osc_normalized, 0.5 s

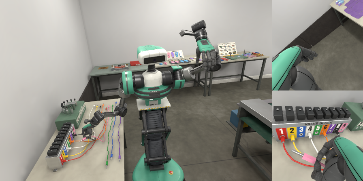R 257 -560 968, 33 -18 -93, -60 -80 -6, 0, tips 18 38 106, 19 54 108, 7 45 62, -10 43 56, -22 42 50. L 407 223 1500, 0 0 -100, -100 0 0, 96, tips 15 12 123, 21 -106 124, 4 -106 125, -13 -107 122, -28 -104 102. Base. Camera 1262 -183 1766, -91 3 -40, 7 99 -9

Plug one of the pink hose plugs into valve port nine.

[-0.618, -0.236, -0.058, 0.051, -0.027, -0.561, 1.00, -0.013, -0.072, 0.082, -0.012, 0.064, 0.082, 0.000, 0.000, 0.000, 0.001, 0.005, -0.007, 0.000, 0.000, 0.000, 0.000, 0.000, 0.000, 0.000, 0.000, 0.000, -1.00, 0.000, 0.000, 0.000, 0.000, 0.000, 0.000, 0.000, 0.000, 0.000, 0.000, 0.000, 0.000, 0.000, 0.000, 0.000, 0.000, 0.000, 0.000]
